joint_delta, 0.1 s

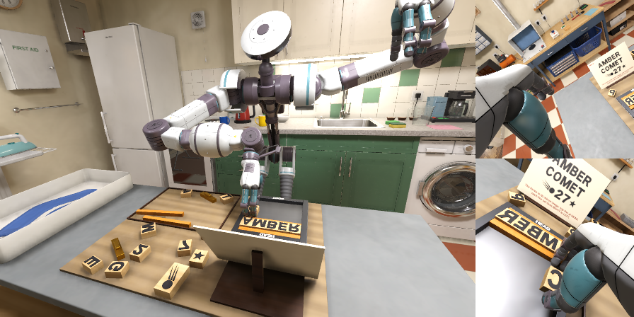R joints 94 31 -91 124 29 -90 92, 603 44 863, 3 3 -100, 100 1 3, 52, tips 21 21 153, 30 94 155, 6 94 155. L joints 42 105 18 117 101 -80 32, 535 450 1346, 0 0 -100, -100 0 0, 119, tips 21 14 152, 30 -130 154, 6 -130 154. Torso joints 449. Base. Camera 1287 231 1288, -90 -31 -32, -31 95 -5

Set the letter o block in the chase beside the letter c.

R502500503503503496500501t500500500i500500500m500500500 B500500500
